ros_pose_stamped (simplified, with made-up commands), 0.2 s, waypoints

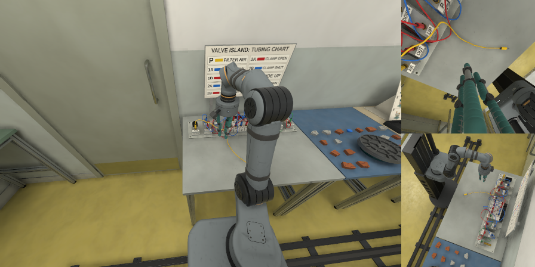R 515 -4 147, -5 -3 -100, -16 -99 3, 28. Base. Head -5 44. Camera 22 162 636, 72 -6 -69, -9 -100 0
pose: {position: {x: 0.5152, y: -0.0036, z: 0.1466}, orientation: {x: 0.996, y: -0.082, z: -0.023, w: 0.015}}
gripper: {position: 0.0276}
base: {forward: 0.0000, left: 0.0000, turn_left: 0.000}
head: {pan: -0.086, tilt: 0.767}

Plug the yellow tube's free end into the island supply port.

pose: {position: {x: 0.4980, y: -0.0291, z: 0.1362}, orientation: {x: 0.994, y: -0.044, z: -0.090, w: 0.052}}
base: {forward: 0.0000, left: -0.0001, turn_left: 0.000}
